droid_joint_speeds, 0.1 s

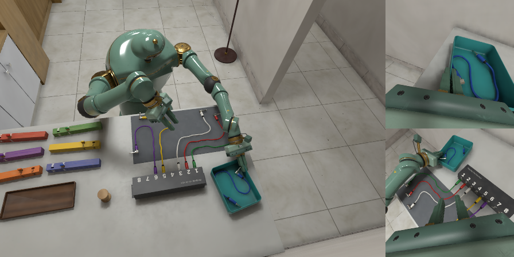R joints 148 27 -72 73 133 -111 53, 703 -109 232, 48 35 -81, 58 -81 -1, 25. L joints 122 5 -74 30 71 -49 34, 961 109 39, 85 -16 -50, -19 -98 0, 3. Torso joints 12. Camera 1132 -347 970, -43 33 -84, 54 84 6

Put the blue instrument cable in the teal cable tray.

[0.00, 0.00, 0.00, 0.00, 0.00, 0.00, -0.01, 0.77, -0.01, -0.04, 0.01, -0.09, 0.01, 0.04, -0.06, 1.00, 0.000]
